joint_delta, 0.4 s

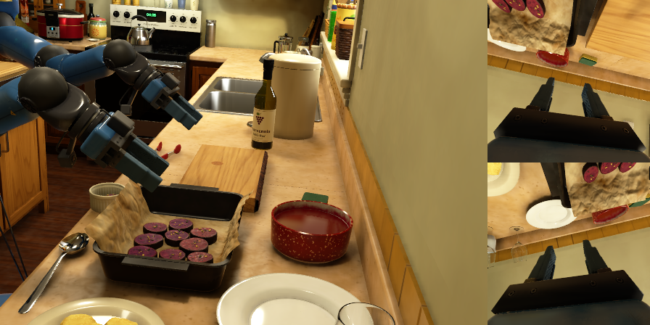R joints 36 72 42 35 -71 -35, 797 -584 1154, 81 9 -58, -6 100 7, 54. L joints -38 76 32 -29 -63 40, 790 -218 1154, 80 -8 -59, 5 100 -7, 54. Torso joints 608. Camera 1005 -1408 1478, -7 94 -33, 99 10 7

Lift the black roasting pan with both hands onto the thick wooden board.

R500507498499496503500 L500507497501497498500 T456
